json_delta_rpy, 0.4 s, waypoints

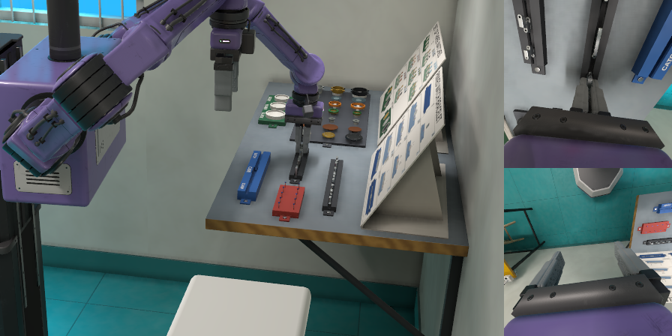R 387 -173 391, 0 0 -100, 0 100 0, 94. L 522 485 32, 0 0 -100, -100 8 0, 8. Base. Camera 530 -1562 868, -6 91 -40, 100 8 3

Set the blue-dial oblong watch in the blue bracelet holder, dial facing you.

{"right": {"position": {"x": 0.0, "y": -0.1, "z": 0.0}}, "left": {"position": {"x": -16.0, "y": -21.9, "z": 34.9}, "rotation": {"roll": 1.0, "pitch": -0.1, "yaw": 0.0}, "grip": 0.07}, "base": {"forward": -0.1, "left": 0.0, "turn_left": 0.0}}
